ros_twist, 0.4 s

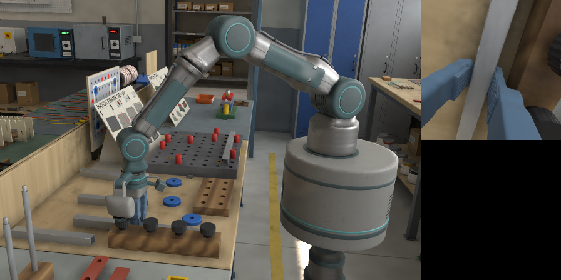R 467 463 19, 0 0 -100, -25 97 0, 24. Base. Camera -126 1266 598, 40 -86 -31, -90 -43 2

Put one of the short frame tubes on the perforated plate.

twist: {linear: {x: 0.027, y: -0.069, z: 0.166}, angular: {x: 0.00, y: 0.00, z: 0.09}}
gripper: {position: 0.014}
cmd_vel: {linear: {x: 0.000, y: 0.000}, angular: {z: 0.000}}
